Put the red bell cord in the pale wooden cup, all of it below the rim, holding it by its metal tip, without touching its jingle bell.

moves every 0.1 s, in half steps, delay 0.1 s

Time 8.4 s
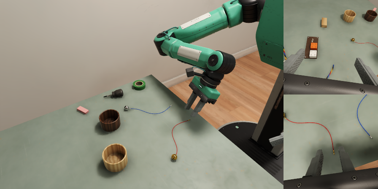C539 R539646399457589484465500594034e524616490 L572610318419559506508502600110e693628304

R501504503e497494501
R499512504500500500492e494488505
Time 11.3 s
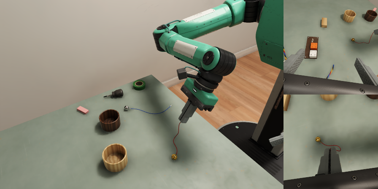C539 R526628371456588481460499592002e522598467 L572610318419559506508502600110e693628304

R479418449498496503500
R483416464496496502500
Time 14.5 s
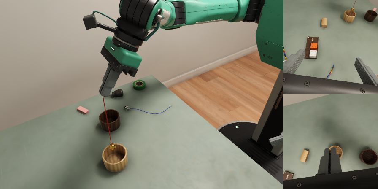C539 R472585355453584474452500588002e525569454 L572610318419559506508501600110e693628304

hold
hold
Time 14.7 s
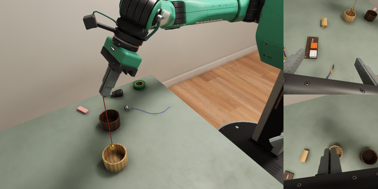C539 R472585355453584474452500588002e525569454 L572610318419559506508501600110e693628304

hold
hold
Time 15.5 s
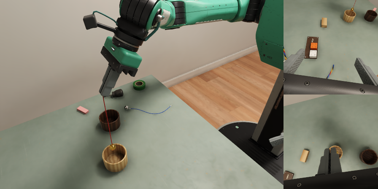C539 R472585355453584474452500588002e525569454 L572610318419559506508501600110e693628304

hold
hold
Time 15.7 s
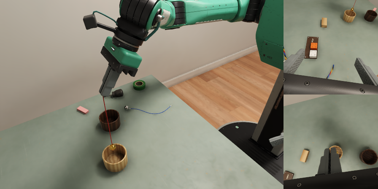C539 R472585355453584474452500588002e525569454 L572610318419559506508501600110e693628304

hold
hold
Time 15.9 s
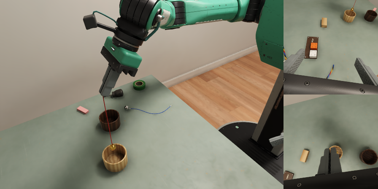C539 R472585355453584474452500588002e525569454 L572610318419559506508501600110e693628304

hold
hold
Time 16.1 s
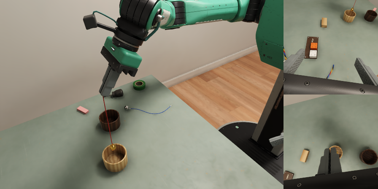C539 R472585355453584474452500588002e525569454 L572610318419559506508501600110e693628304

hold
hold
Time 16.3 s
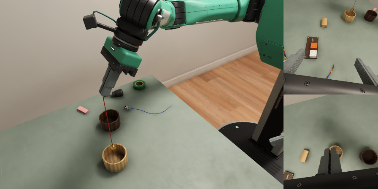C539 R472585355453584474452500588002e525569454 L572610318419559506508501600110e693628304

hold
hold
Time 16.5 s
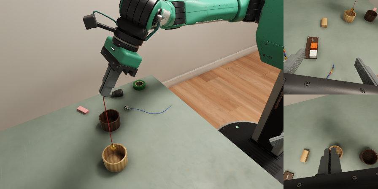C539 R472585355453584474452500588002e525569454 L572610318419559506508501600110e693628304

hold
hold
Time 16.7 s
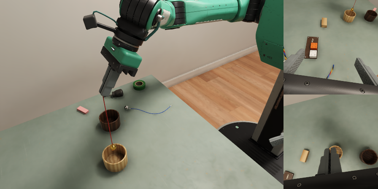C539 R472585355453584474452500588002e525569454 L572610318419559506508501600110e693628304

hold
hold
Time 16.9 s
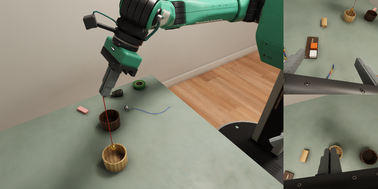C539 R472585355453584474452500588002e525569454 L572610318419559506508501600110e693628304

hold
hold
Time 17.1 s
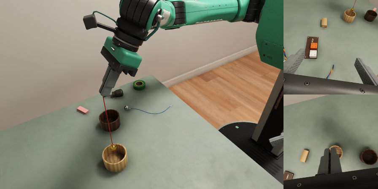C539 R472585355453584474452500588002e525569454 L572610318419559506508501600110e693628304

hold
hold
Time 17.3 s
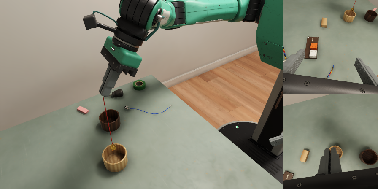C539 R472585355453584474452500588002e525569454 L572610318419559506508501600110e693628304

hold
hold
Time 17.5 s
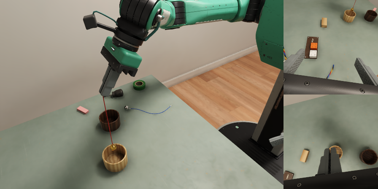C539 R472585355453584474452500588002e525569454 L572610318419559506508501600110e693628304

hold
hold
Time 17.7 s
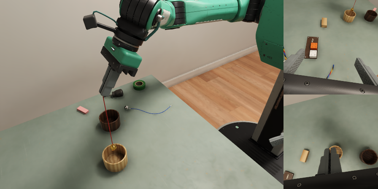C539 R472585355453584474452500588002e525569454 L572610318419559506508501600110e693628304

hold
R505506503
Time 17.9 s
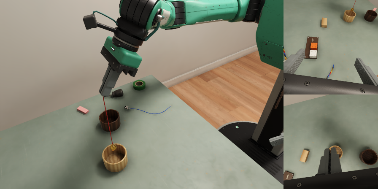C539 R472585355453584474452500588002e525569454 L572610318419559506508501600110e693628304

R508518506
R508536506
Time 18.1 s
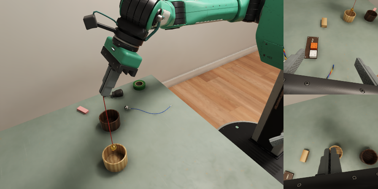C539 R473586355453584474452500588002e525570454 L572610318419559506508501600110e693628304

R504552505
R502564504
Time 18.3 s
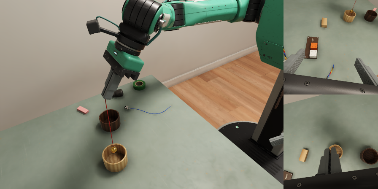C539 R473589355453584474452500588002e524572455 L572610318419559506508501600110e693628304

R501568503
R496568499
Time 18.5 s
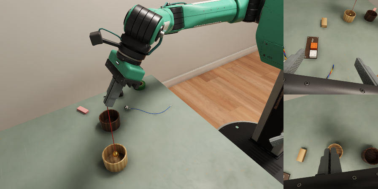C539 R473596355453584474452500588002e523576456 L572610318419559506508501600110e693628304

R489566498
R489566498
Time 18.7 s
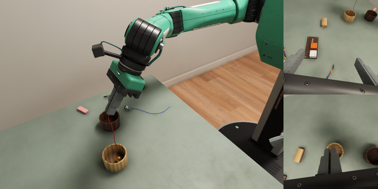C539 R473603355453584474452500588002e523580457 L572610318419559506508501600110e693628304

R494566498
R497568501
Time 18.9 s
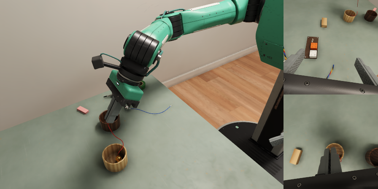C539 R472610354453584474452500588002e523583457 L572610318419559506508501600110e693628304

R499566502
R496566502
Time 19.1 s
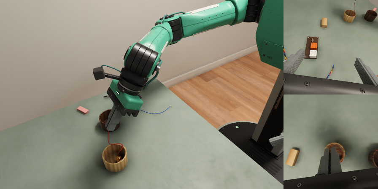C539 R471618354453584474452500588002e523587457 L572610318419559506508501600110e693628304

R493568500
R489566495
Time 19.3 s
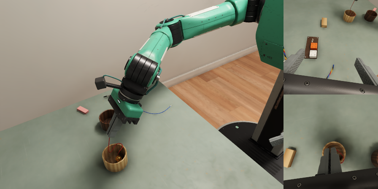C539 R471625354453584474452500588002e524590457 L572610318419559506508502600110e693628304

R489566495
R489562498
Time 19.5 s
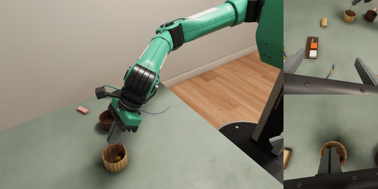C539 R470632353453584474452500588002e525593456 L572610318419559506508502600110e693628304

R493558500
R497542501
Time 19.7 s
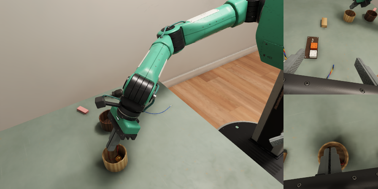C539 R468640353453584474452500588002e526596455 L572610318419559506508501600110e693628304

R502528501
R501512503
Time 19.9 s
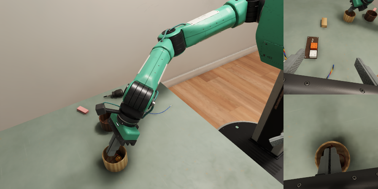C539 R468645352453584474452500588002e526599454 L572610318419559506508501600110e693628304

hold
hold
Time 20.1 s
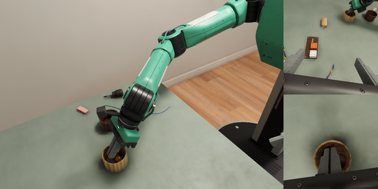C539 R468647352453584474452500588002e527600454 L572610318419559506508501600110e693628304

hold
hold
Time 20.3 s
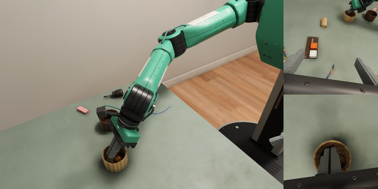C539 R468647352453584474452500588002e527600454 L572610318419559506508502600110e693628304

R501496503500500500512
hold
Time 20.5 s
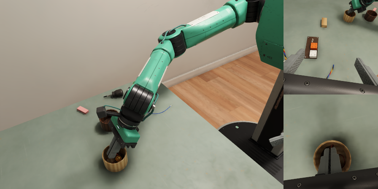C539 R468647352453584474452500588002e527600454 L572610318419559506508501600110e693628304

hold
hold
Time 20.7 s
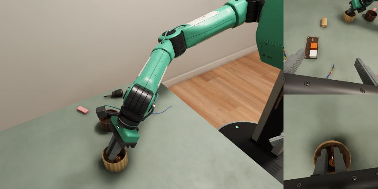C539 R468646352453584474452500588014e527599454 L572610318419559506508501600110e693628304

R502496504
R505486503
